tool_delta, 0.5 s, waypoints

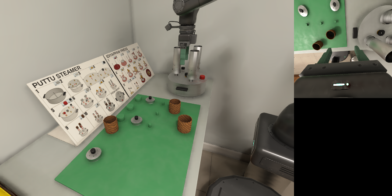R 174 203 705, 0 100 0, 40 0 92, 75. Base. Camera 468, -2 50 86, 100 4 0

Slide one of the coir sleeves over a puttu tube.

R514422592500500500500 B500500500
